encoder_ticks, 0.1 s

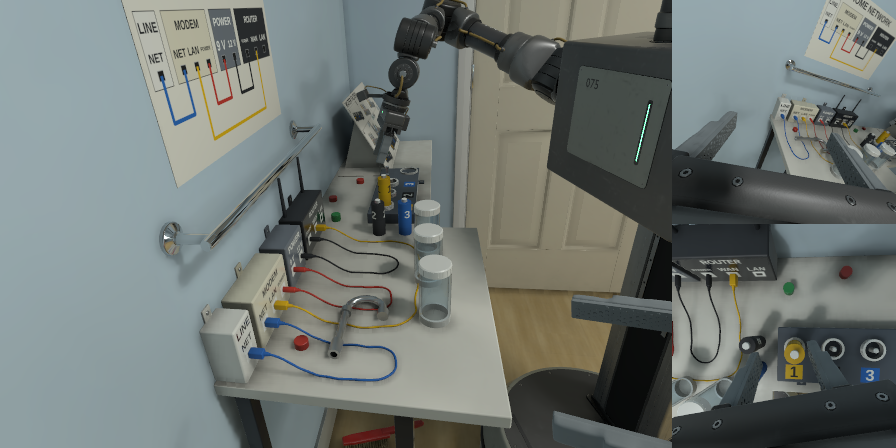R joints 129 54 -119 129 -73 0 -15, 481 -356 191, 34 -1 -94, -6 -100 0, 56. L joints -3 54 49 119 -67 16 -100, 467 458 275, 79 -59 -14, -58 -81 11, 110. Torso joints 665. Camera 648 674 528, -3 -89 -45, -99 8 -10
3516,2665,690,3513,1212,2051,1877,56,2009,2662,2608,3400,1291,2230,907,110,665

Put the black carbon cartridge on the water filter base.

3477,2576,696,3490,1229,2036,1978,56,2010,2663,2602,3398,1292,2228,905,110,666
